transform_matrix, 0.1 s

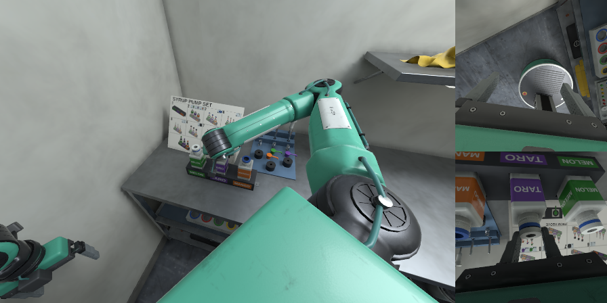R 499 -327 174, 49 -41 -77, 65 76 1, 36. L 436 232 119, 0 0 -100, 0 -100 0, 110. Base. Head -40 44. Camera 118 -52 631, 55 -46 -70, -64 -77 0
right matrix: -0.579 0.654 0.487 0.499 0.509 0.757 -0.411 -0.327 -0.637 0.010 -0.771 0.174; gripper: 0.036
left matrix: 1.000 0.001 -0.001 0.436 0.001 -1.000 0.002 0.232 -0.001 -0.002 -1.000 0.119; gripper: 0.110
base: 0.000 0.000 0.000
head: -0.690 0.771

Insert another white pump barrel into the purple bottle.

right matrix: -0.580 0.654 0.486 0.499 0.510 0.757 -0.409 -0.327 -0.635 0.010 -0.773 0.173; gripper: 0.053
left matrix: 1.000 0.001 -0.002 0.436 0.001 -1.000 0.003 0.232 -0.002 -0.003 -1.000 0.119
